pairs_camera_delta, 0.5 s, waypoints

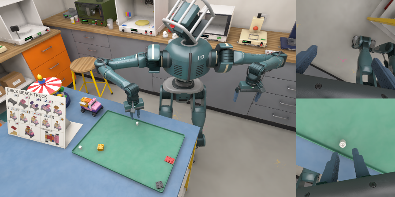R -78 110 1148, 4 75 66, -96 21 -18, 27. L 572 6 1107, 6 76 65, -100 0 8, 110. Base. Camera 906, -5 -75 -66

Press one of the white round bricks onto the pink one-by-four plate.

R: position x=+9 y=+12 z=+6 rotation rx=-0.1 ry=+0.6 rz=+0.0 | L: position x=+0 y=+0 z=+0 | base forward=+0 left=+0 turn_left=+0.0
